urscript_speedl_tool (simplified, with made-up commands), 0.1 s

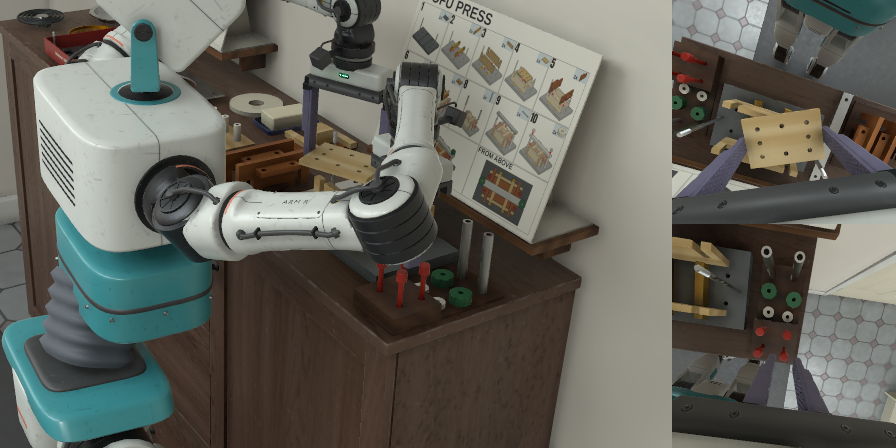R 136 791 1427, 0 100 0, 56 0 -83, 30. L 51 765 1697, -1 100 0, -87 -1 49, 126. Base. Camera 913, 2 46 89, 100 -5 0

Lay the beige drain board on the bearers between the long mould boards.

right: speedl(in_tool([0.000, 0.000, 0.000, 0.00, 0.00, 0.00]), a=5)
right: rq_move(195)
left: speedl(in_tool([-0.067, -0.116, 0.085, -0.03, 0.00, 1.23]), a=5)
left: rq_move(24)
set_base([0.000, 0.000, 0.00])
